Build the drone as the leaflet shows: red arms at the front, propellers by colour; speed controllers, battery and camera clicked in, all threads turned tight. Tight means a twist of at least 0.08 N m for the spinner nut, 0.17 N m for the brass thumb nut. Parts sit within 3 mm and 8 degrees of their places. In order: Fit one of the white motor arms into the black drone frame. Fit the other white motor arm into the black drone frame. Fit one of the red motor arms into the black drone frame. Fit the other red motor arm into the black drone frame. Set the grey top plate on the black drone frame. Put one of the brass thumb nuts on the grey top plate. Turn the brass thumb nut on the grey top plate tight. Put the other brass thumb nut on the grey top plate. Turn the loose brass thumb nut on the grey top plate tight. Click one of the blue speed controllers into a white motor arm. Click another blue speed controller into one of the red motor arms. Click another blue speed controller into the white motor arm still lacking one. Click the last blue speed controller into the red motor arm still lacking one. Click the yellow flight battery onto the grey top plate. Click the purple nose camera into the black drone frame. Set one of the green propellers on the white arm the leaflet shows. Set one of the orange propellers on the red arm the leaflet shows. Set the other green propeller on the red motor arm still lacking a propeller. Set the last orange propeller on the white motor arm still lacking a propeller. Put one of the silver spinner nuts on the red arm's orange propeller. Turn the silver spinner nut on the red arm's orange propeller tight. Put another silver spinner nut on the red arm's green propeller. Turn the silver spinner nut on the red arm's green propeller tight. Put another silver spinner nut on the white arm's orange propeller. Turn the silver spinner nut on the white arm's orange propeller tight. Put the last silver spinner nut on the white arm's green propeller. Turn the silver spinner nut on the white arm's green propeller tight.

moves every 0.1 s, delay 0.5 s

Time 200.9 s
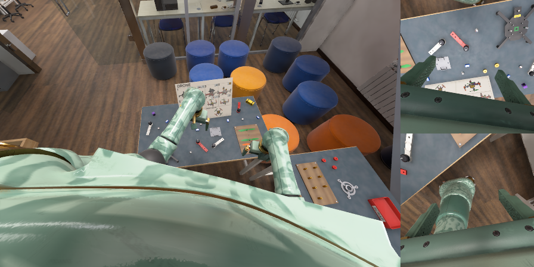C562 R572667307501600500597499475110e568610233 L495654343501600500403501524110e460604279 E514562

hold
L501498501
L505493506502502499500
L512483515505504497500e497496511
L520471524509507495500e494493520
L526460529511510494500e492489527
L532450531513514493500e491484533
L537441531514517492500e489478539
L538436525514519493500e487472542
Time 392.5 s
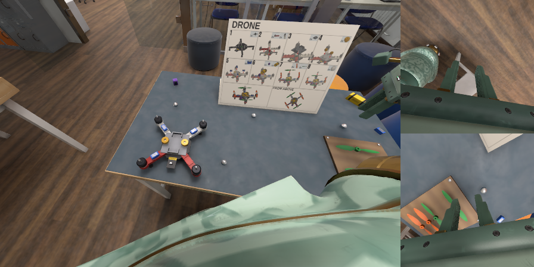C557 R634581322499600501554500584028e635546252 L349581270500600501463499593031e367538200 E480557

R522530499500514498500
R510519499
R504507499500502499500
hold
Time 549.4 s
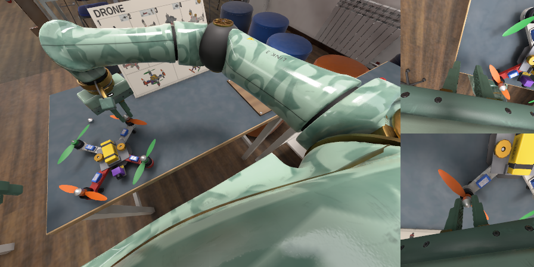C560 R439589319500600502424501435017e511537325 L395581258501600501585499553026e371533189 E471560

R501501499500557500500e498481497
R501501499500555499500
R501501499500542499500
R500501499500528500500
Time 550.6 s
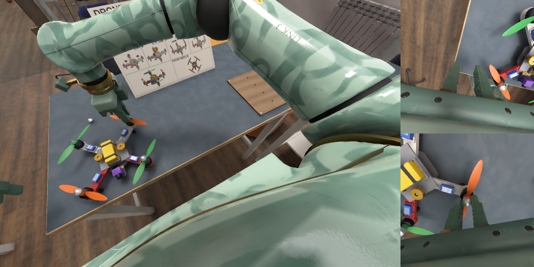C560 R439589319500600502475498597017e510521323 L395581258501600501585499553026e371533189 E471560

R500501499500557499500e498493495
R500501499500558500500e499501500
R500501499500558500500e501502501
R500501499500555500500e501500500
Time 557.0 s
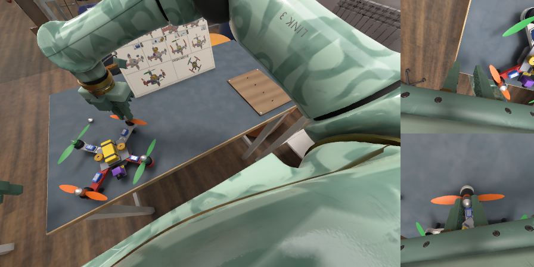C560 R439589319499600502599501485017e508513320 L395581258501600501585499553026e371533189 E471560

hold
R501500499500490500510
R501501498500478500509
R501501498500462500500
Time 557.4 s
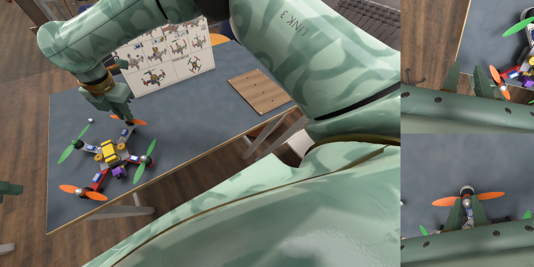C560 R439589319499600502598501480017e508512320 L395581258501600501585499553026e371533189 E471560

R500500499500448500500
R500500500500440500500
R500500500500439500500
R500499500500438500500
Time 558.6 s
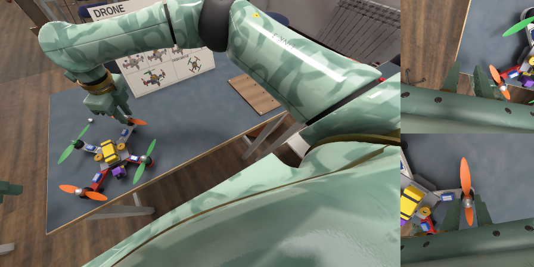C560 R439589318500600501502499600026e510527325 L395581258501600501585499553026e371533189 E471560

R501500499500439500500
R500499499500439501500
R500500500500439501500
R500500500501439500500
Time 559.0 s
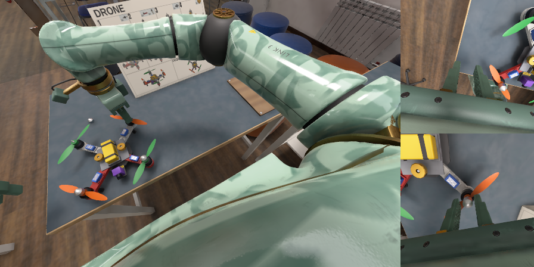C560 R439589319500600502423499564026e511535326 L395581258501600501585499553026e371533189 E471560

R500500500501439500500
R500499500500438501500
R501499500500438501500
R501500500501438500500
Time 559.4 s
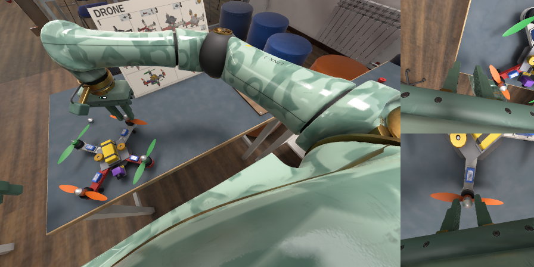C560 R439589318500600501402500480026e511542325 L395581258501600501585499553026e371533189 E471560

R500500499501441500500
R500500499500455500500
R501500500500473500485
R501500500500495500500
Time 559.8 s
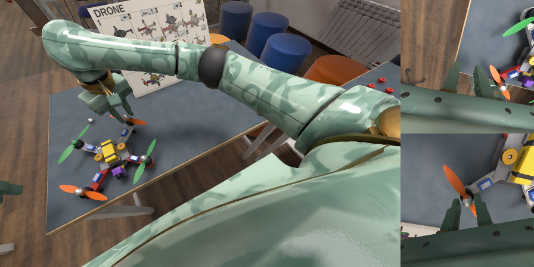C560 R439589319500600501454501411026e510548323 L395581258501600501585499553026e371533189 E471560

R500499500500515500500
R500499500500537500500
R500499500500552500500
R500499500500560500500
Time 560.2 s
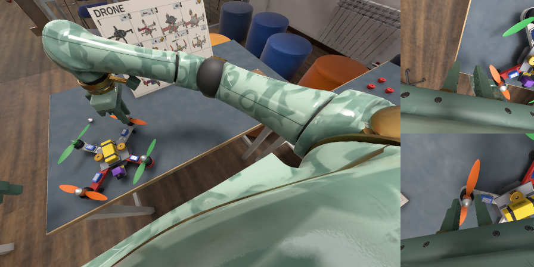C560 R439589318500600501526501404026e509554321 L395581258501600501585499553026e371533189 E471560

R500499500500561500500
R500499499500562500500e501486504
R500499499500562500500
R500499499500561500500
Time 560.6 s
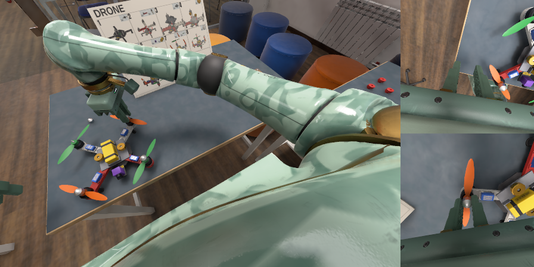C560 R439590319500600501495501400017e509552322 L395581258501600501585499553026e371533189 E471560

R500499499500561500500
R501499499499561500500
R501500499499561500500
R501500499499561499500
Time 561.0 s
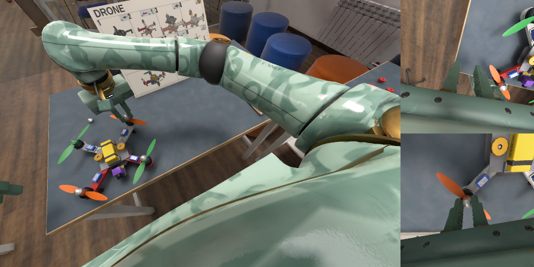C560 R439590318500600502419501441017e510546324 L395581258501600501585499553026e371533189 E471560

R501500499500558499500
R501500499500545499500
R501500499500530500500
R501500499500522500500
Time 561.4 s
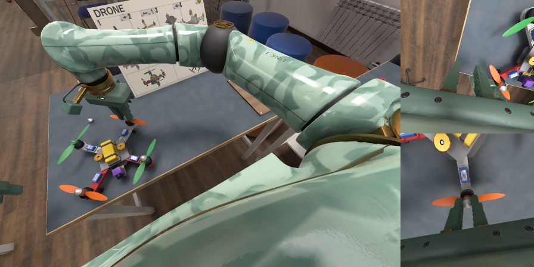C560 R439589318499600502404499526017e511539325 L395581258501600501585499553026e371533189 E471560

R501500499499520500500
R501500499499520499500
R501500499500523499500
R501500499500536500500
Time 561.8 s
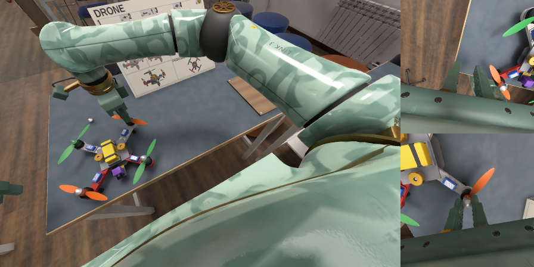C560 R439589319500600502447498585017e511533326 L395581258501600501585499553026e371533189 E471560

R501500499500551500500
R501500498500559500500
R501500498500561499500
R501500498499561499500
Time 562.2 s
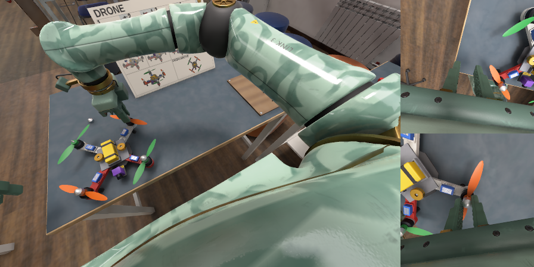C560 R439589319500600501475499597017e511530325 L395581258501600501585499553026e371533189 E471560

R501500498499562500500
R501500498500561500500
R501500498500558500500
R501500498500540500500
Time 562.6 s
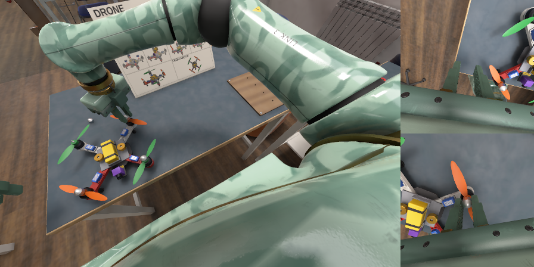C560 R439589319500600502547498588017e510525324 L395581258501600501585499553026e371533189 E471560

R500500498500520499500
R500500498500509499500
R500500498500506500500
R500500498500506500500
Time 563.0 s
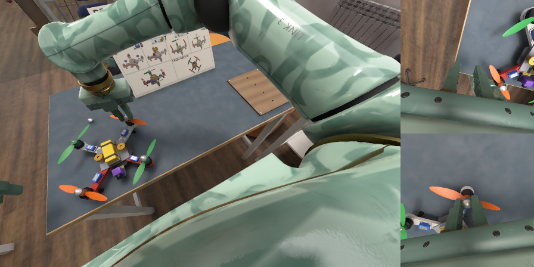C560 R439589319500600502598500519017e509517322 L395581258501600501585499553026e371533189 E471560

R500500498499505500510
R500500498499495500509
R500500499500482500500
R501500500500465500500e502508504
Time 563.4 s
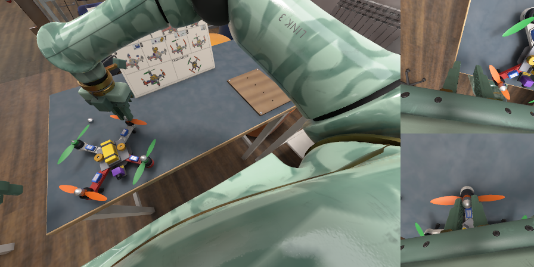C560 R439589319500600502599500488017e508514320 L395581258501600501585499553026e371533189 E471560

R501499500500452500500
R500499499500446501500
R500499500500445501500
R501499500500445500500
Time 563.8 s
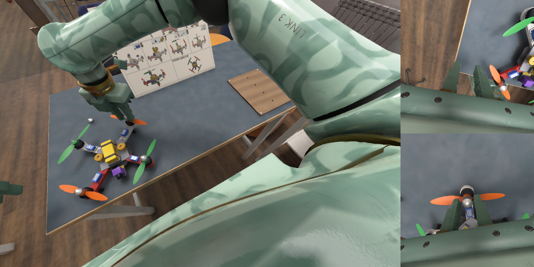C560 R439589318500600501599500490026e508514320 L395581258501600501585499553026e371533189 E471560

R500499500500445500500
R500500500500445500500
R500500500500446500500
R501500500501446501500
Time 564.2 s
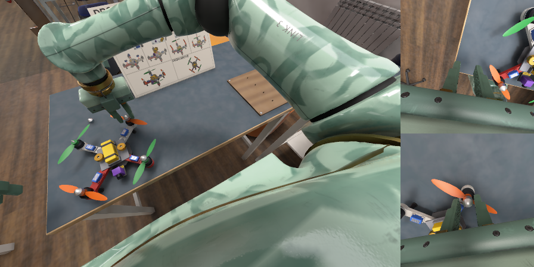C560 R439589318500600501583500555026e509519323 L395581258501600501585499553026e371533189 E471560

R500499500501445501500e502512502
R500499499500445500500
R500499499500446500500
R500500500500445500500
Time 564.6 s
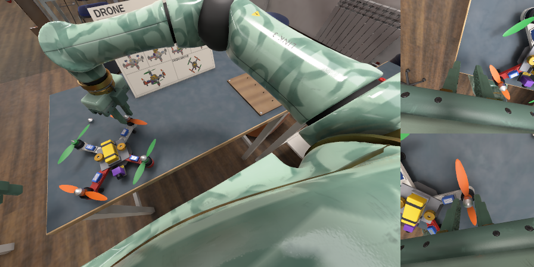C560 R439589319500600501518499598026e510526325 L395581258501600501585499553026e371533189 E471560

R501500500501445500500
R501500499500446500500
R500499499500446500500
R500499500500445501500
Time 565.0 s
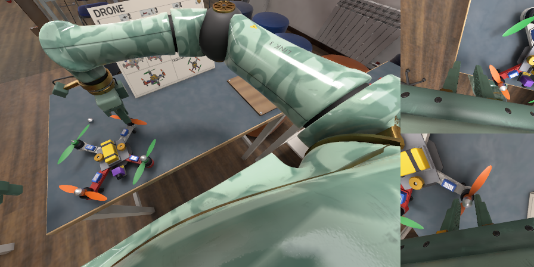C560 R439589318500600501442499581026e511532326 L395581258501600501585499553026e371533189 E471560

R500500500500447501500
R501500500501458500500
R500500500501472500500
R500499500500486500500
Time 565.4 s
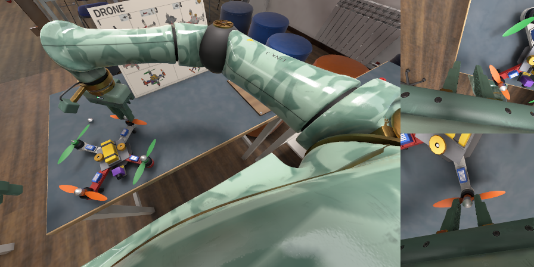C560 R439589318500600501401500515026e511539325 L395581258501600501585499553026e371533189 E471560

hold
hold
R501500499500509500486
R501500499500520500500
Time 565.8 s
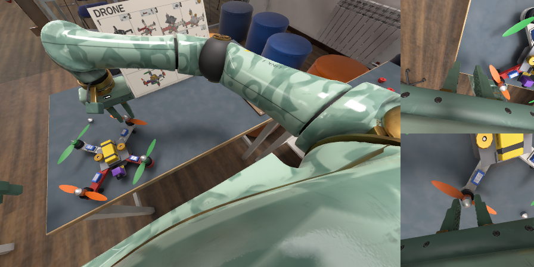C560 R439589318500600502414501450026e510544324 L395581258501600501585499553026e371533189 E471560

R500500499500537500500
R500500499500550500500
R500500499500557500494
R500500499500557500500
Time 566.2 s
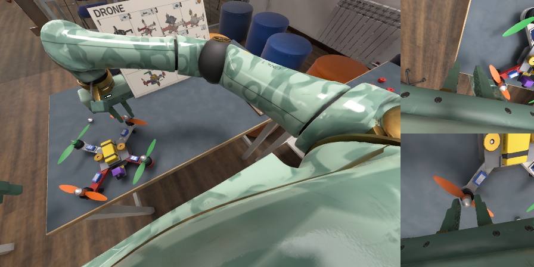C560 R439589318500600501417501444026e510545324 L395581258501600501585499553026e371533189 E471560

R500500499500557500500
R500500499500558499500
R500500499500558499500
R500500499500558500500
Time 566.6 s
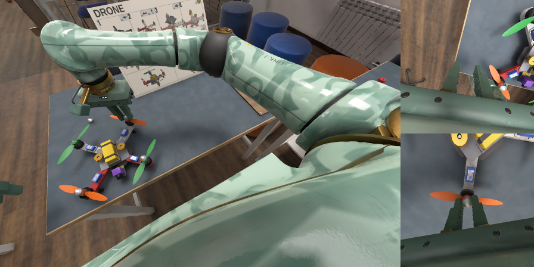C560 R439589319500600501400500499017e511541325 L395581258501600501585499553026e371533189 E471560

R500500499500558500500
R500500499499558500500
R500500499500558500500
R500500499500555500500
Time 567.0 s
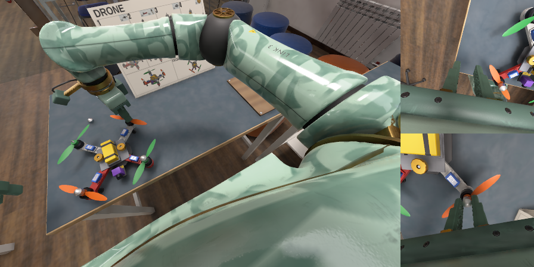C560 R439589319500600502433499574017e511535326 L395581258501600501585499553026e371533189 E471560

R500500499500542500500
R500500499500528500500
R500500499500521500500
R500500499500519500500
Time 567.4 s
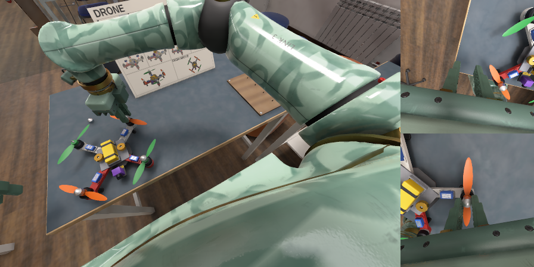C560 R439589319500600502511498599017e510528325 L395581258501600501585499553026e371533189 E471560

R500500499500519500500
R500500499500522500500
R501501499500535500500
R501501499500549500500
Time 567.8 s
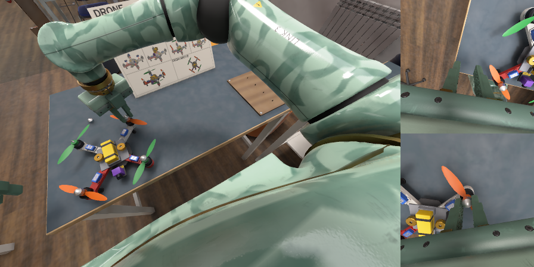C560 R439589319500600502562499578017e510523324 L395581258501600501585499553026e371533189 E471560

R501501499500556500500
R501501499500555500500
R500501500500544500500
R500500500500498500500
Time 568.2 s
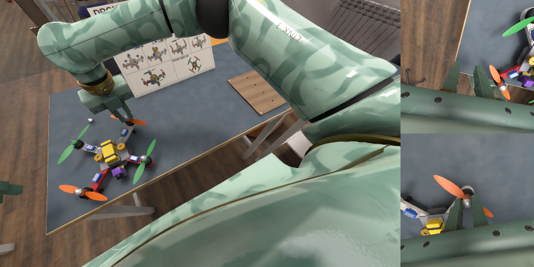C560 R439589319500600502584499554017e509520323 L395581258501600501585499553026e371533189 E471560

hold
hold
hold
hold
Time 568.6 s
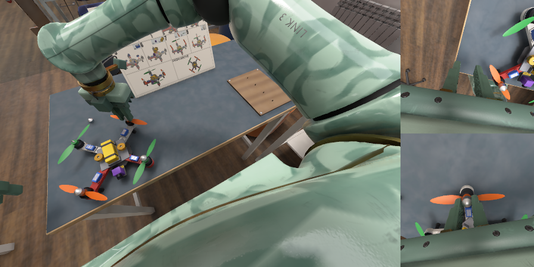C560 R439589319500600502598501481017e508514321 L395581258501600501585499553026e371533189 E471560

R501500500500511500500
R501500500500523500500
R501500500500528500500
R501500500500527500500
R501500500500518500500
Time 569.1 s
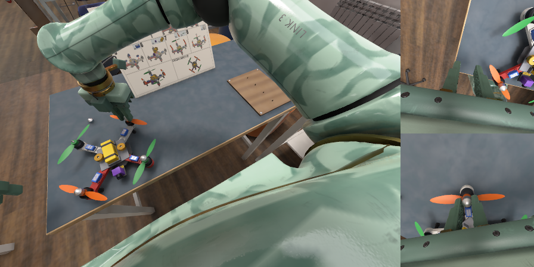C560 R439589318500600502599501490017e508515321 L395581258501600501585499553026e371533189 E471560

hold
hold
R501499499500509500500
R501500499500517500500
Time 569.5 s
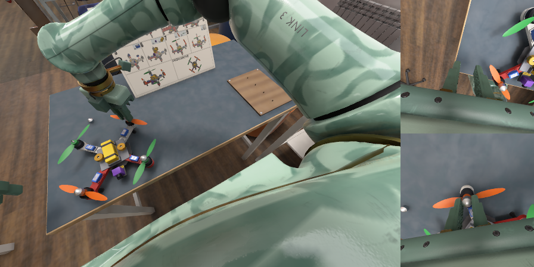C560 R439589318499600502594501465017e508513320 L395581258501600501585499553026e371533189 E471560

R501500500500520500500
R501500500500519499500
R501499500500512499500
R501499499500505500500
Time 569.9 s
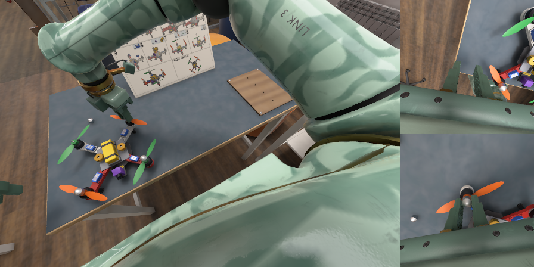C560 R439589319499600502587502451017e507511319 L395581258501600501585499553026e371533189 E471560

hold
hold
R501499499500491500510e500500500
R501499500500480500509
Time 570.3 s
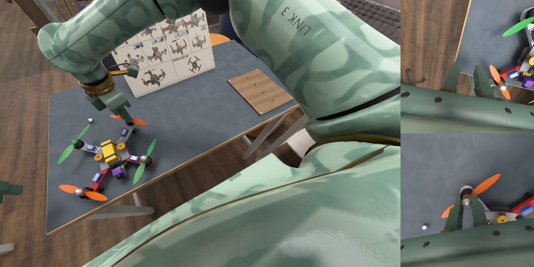C560 R439589319499600502572501430017e507509317 L395581258501600501585499553026e371533189 E471560

R500499500500465500500
R500500500500454500500
R500500500500448500500
R500500500500446500500
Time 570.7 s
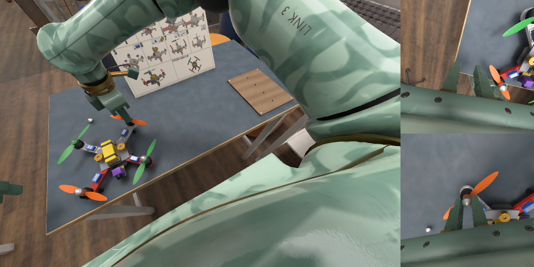C560 R439589318499600502569502427017e506509317 L395581258501600501585499553026e371533189 E471560

R500499500500446500500e504515507
R501500500500448500500
R501499500500460501500
R500500499500473501486
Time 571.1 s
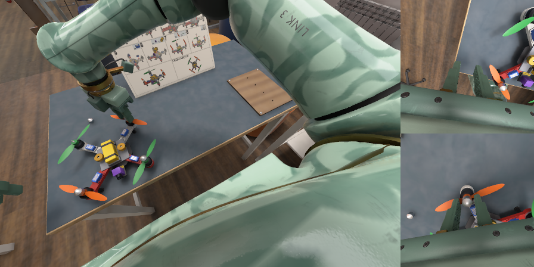C560 R439589318500600502594501466026e508513319 L395581258501600501585499553026e371533189 E471560

R500500499500486500500
hold
hold
R500500499500500500494
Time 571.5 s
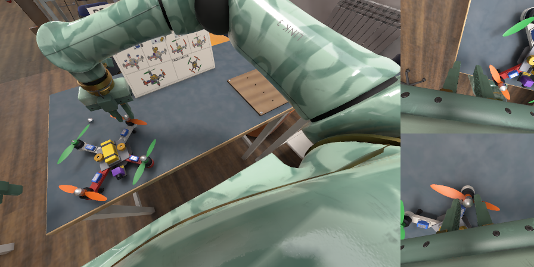C560 R439589319500600502591499542026e509519323 L395580258501600501585499553026e371533189 E471560

hold
hold
R500500499500508500500
R500500499500517500500
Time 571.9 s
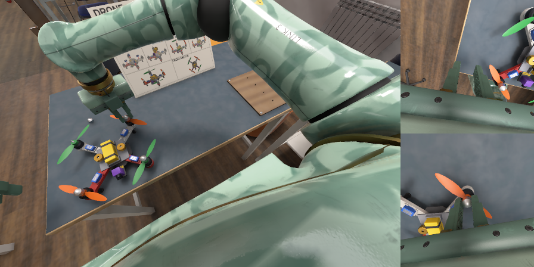C560 R439589319500600501577499563017e510522324 L395580258501600501585499553026e371533189 E471560

R500500499500521500500
R500500499500520500500
R500500499500512500500
hold
R500500500500501500500
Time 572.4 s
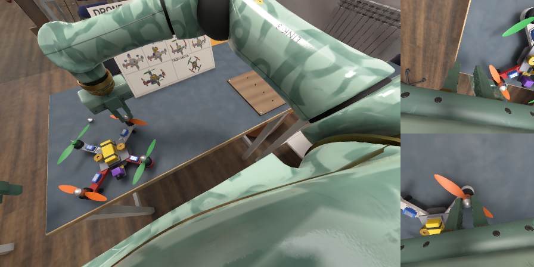C560 R439589318500600502582499558017e510521323 L395580258501600501585499553026e371533189 E471560

hold
R500499500500502500500
R500500500500508501500
R500500499500516501500
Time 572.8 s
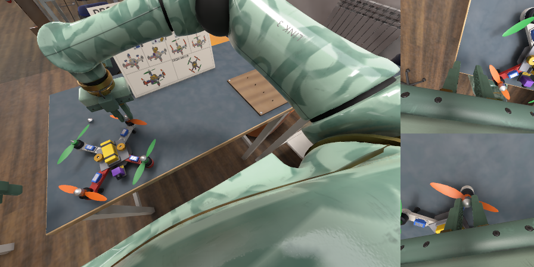C560 R439589318500600502592499538017e509519323 L395580258501600501585499553026e371533189 E471560

R500500499500520500500
R500500499500519500500
R500500500500512500500
R500499500500505500500
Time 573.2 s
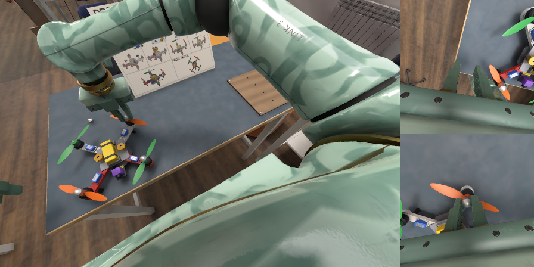C560 R439589318500600502593499535017e509519323 L395580258501600501585499553026e371533189 E471560

R500499500500502500500
hold
hold
R500500500500500500510 L500501516500487500507
